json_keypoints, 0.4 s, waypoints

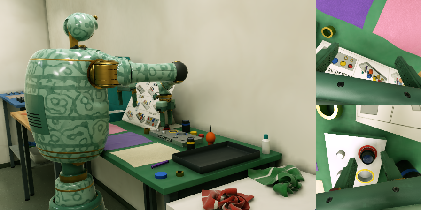R 507 -111 908, 0 0 -100, 99 13 0, 47. L 431 108 1004, 1 -1 -100, 0 100 -1, 110. Base. Camera -801 -1448 1336, 67 72 -17, 72 -69 -5
{"right": {"points": [507.6, -110.5, 1027.6, 474.1, -114.9, 907.7, 540.3, -106.5, 907.5]}, "left": {"points": [430.3, 108.8, 1123.7, 431.1, 173.2, 1003.4, 431.0, 43.2, 1004.1]}, "base": [0.0, 0.0, 0.000]}

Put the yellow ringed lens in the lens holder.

{"right": {"points": [502.3, -120.1, 1070.1, 465.8, -125.2, 950.1, 538.3, -115.1, 950.0]}, "left": {"points": [431.5, 108.2, 1123.7, 431.3, 173.2, 1003.7, 431.3, 43.2, 1003.7]}, "base": [0.2, 0.1, 0.000]}
